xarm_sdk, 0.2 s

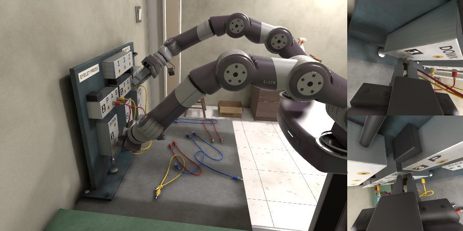R 722 -140 303, 63 50 -60, -1 -76 -65, 12. L 719 83 147, 64 -49 -60, 0 -77 64, 12. Base. Camera 429 777 592, 13 -90 -42, -99 -14 0
right.set_servo_cartesian([721.8, -140.3, 303.0, -132.8, -28.5, -28.0])
right.set_gripper_position(113)
left.set_servo_cartesian([719.2, 82.9, 146.8, 133.3, -29.2, 27.7])
left.set_gripper_position(110)
base.move(0.0, 0.0, 0.0)

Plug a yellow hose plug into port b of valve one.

right.set_servo_cartesian([723.6, -141.4, 302.5, -132.5, -28.7, -28.6])
right.set_gripper_position(249)
left.set_servo_cartesian([720.1, 82.9, 147.9, 132.9, -29.5, 28.2])
left.set_gripper_position(201)
